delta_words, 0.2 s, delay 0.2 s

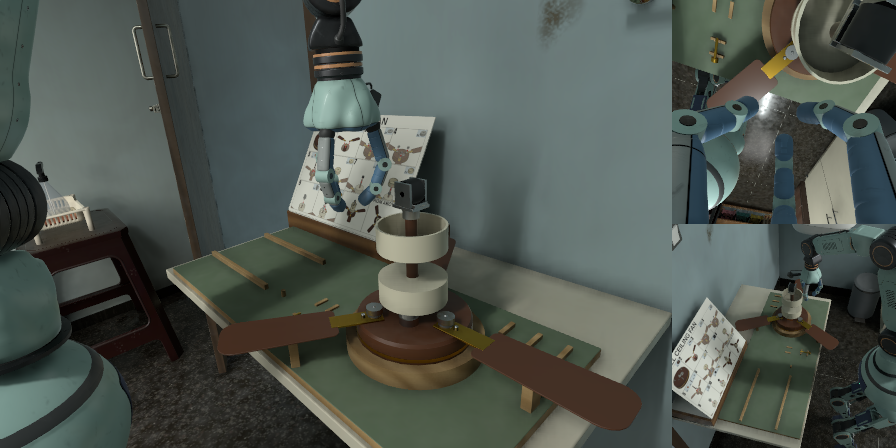R 2 161 537, -1 100 0, 50 0 -87, 36, tips 0 -34 147, 19 11 146, -19 11 147. Base. Camera 1198, -3 35 94, 100 8 0

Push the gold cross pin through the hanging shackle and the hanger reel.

R left 53 down 72 away 29 cw 8 close 9t500512500i499500500m500499500
